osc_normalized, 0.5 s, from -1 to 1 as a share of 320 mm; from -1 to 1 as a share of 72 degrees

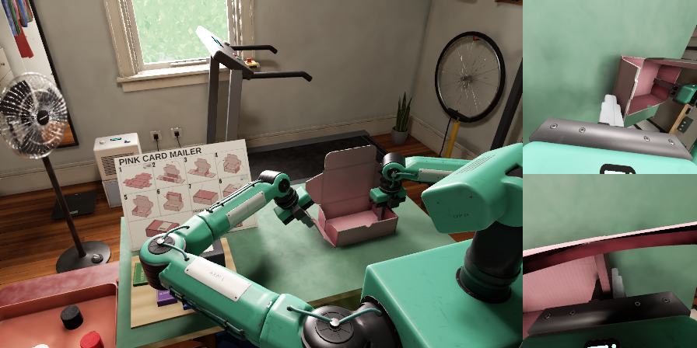R 596 -212 15, 1 0 -100, 2 -100 0, 9. L 581 71 80, 1 -56 -83, 2 -83 56, 0. Base. Camera -248 456 844, 81 -23 -54, -28 -96 -2

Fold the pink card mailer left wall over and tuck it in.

[0.000, 0.000, 0.000, 0.000, 0.000, 0.000, 1.00, 0.023, -0.085, 0.031, 0.117, -0.002, 0.000, 1.00, 0.000, 0.000, 0.000]
